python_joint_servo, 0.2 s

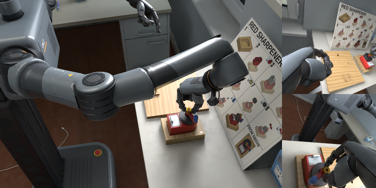R joints 87 63 -82 71 136 -101 -110, 568 -267 992, 0 0 -100, -74 68 0, 5, tips 16 31 123, 25 60 125, 6 45 63, -14 42 57. L joints 37 93 -38 117 -58 44 -134, 469 113 1066, -27 -77 -58, -94 7 35, 0, tips 35 -77 94, 29 -110 121, 6 -40 65, -13 -37 60. Torso joints 623. Base. Camera 389 -865 1690, 3 70 -71, 99 -12 -7
right.servo_j([1.512, 1.091, -1.425, 1.232, 2.372, -1.763, -1.914])
right.gripper.move(0.005)
right.move_thumb(0.016, 0.031, 0.123)
right.move_index(0.025, 0.060, 0.125)
right.move_middle(0.006, 0.045, 0.063)
right.move_ring(-0.014, 0.042, 0.057)
left.servo_j([0.654, 1.617, -0.660, 2.048, -1.014, 0.769, -2.345])
left.gripper.move(0.000)
left.move_thumb(0.035, -0.077, 0.094)
left.move_index(0.029, -0.110, 0.121)
left.move_middle(0.006, -0.040, 0.065)
left.move_ring(-0.013, -0.037, 0.060)
torso.move(0.623)
base.move(0.000, 0.000, 0.000)

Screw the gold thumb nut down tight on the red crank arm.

right.servo_j([1.513, 1.093, -1.426, 1.235, 2.370, -1.763, -1.911])
right.gripper.move(0.000)
right.move_thumb(0.020, 0.043, 0.120)
right.move_index(0.024, 0.049, 0.121)
right.move_ring(-0.013, 0.042, 0.056)
left.servo_j([0.653, 1.617, -0.660, 2.049, -1.014, 0.768, -2.344])
